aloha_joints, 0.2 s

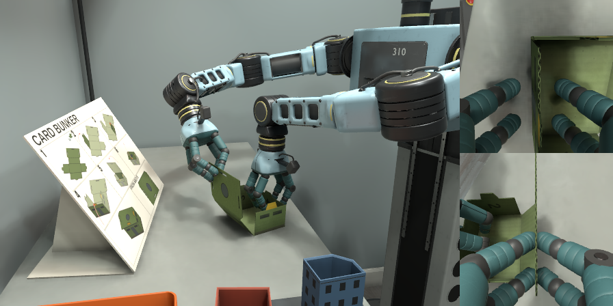R joints 80 32 -86 70 -60 70 -155, 545 -56 921, -13 63 -76, 99 12 -7, 0, tips 19 -6 130, 19 6 130, -19 6 130, -19 -6 130. L joints 80 13 -96 93 -102 82 88, 422 -23 835, 4 0 -100, 99 10 4, 28, tips 19 23 131, 19 -22 131, -19 -22 131, -19 23 131. Torso joints 665. Base. Camera 804 670 1204, -36 -88 -29, -92 39 -2
[1.399, 0.224, -1.682, 1.626, -1.788, 1.432, 1.531, 0.25, 0.019, 0.023, 0.131, 0.019, -0.022, 0.131, -0.019, -0.022, 0.131, -0.019, 0.023, 0.131, 1.399, 0.564, -1.493, 1.229, -1.045, 1.227, -2.710, 0.00, 0.019, -0.006, 0.130, 0.019, 0.006, 0.130, -0.019, 0.006, 0.130, -0.019, -0.006, 0.130, 0.665, 0.000, 0.000, 0.000]

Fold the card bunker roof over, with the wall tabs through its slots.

[1.449, 0.225, -1.736, 1.744, -1.920, 1.421, 1.681, 0.22, 0.019, 0.021, 0.131, 0.019, -0.020, 0.131, -0.019, -0.021, 0.130, -0.019, 0.020, 0.131, 1.399, 0.564, -1.493, 1.229, -1.045, 1.227, -2.710, 0.00, 0.019, 0.008, 0.123, 0.019, -0.017, 0.116, -0.019, -0.016, 0.118, -0.019, 0.016, 0.116, 0.665, 0.000, 0.000, 0.000]
